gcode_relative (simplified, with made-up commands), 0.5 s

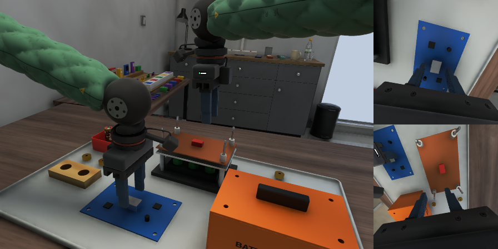R 853 -129 197, 1 -7 -100, 100 0 1, 45. L 691 -14 46, 0 0 -100, -100 0 0, 50. Camera 333 -270 389, 86 33 -38, 38 -93 5

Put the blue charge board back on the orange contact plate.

T1 G91 G1 X-77.4 Y-86.0 Z-7.2 A2.5 B0.1 C0.2 S44.7
T2 G91 G1 X-0.2 Y-0.1 Z0.2
